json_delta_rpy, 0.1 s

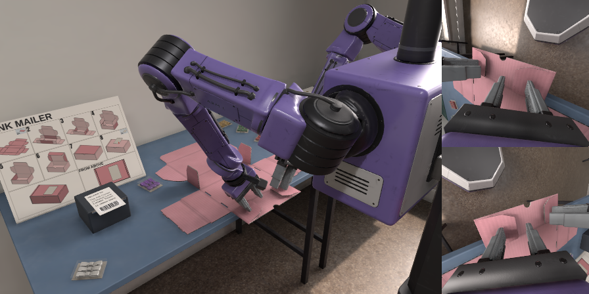R 389 -54 33, 1 50 -87, 0 87 50, 44. L 389 69 33, 0 -50 -87, 0 87 -50, 44. Base. Camera -206 669 650, 69 -56 -46, -64 -76 -3

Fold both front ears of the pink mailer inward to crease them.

{"right": {"position": {"x": 0.2, "y": -1.8, "z": 5.4}, "rotation": {"roll": -0.8, "pitch": 0.2, "yaw": 0.0}}, "left": {"position": {"x": -0.4, "y": 1.7, "z": 5.3}, "rotation": {"roll": 0.8, "pitch": -0.2, "yaw": 0.0}}}
